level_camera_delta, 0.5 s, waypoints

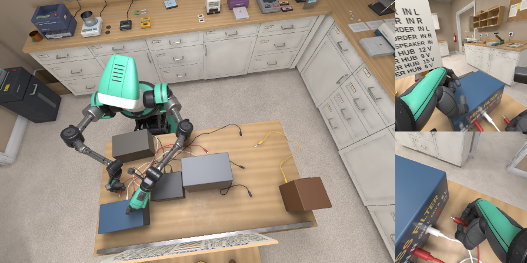R -512 1081 125, 33 87 -36, -94 29 -16, 0, tips 18 35 106, 19 56 108, 6 45 62, -10 44 56, -23 42 51. L -392 943 46, -61 77 -18, 11 30 95, 14, tips 17 -27 106, 18 -67 108, 6 -43 75, -10 -40 66, -21 -39 60. Base. Camera 1110, -5 90 43, 100 5 0

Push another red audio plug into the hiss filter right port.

R500500500500500500499t501512493i503488492m500500500r500500500l500500500 L489521450496506502501t500500500i500500500m500500500r500500500l499500500 B500500500
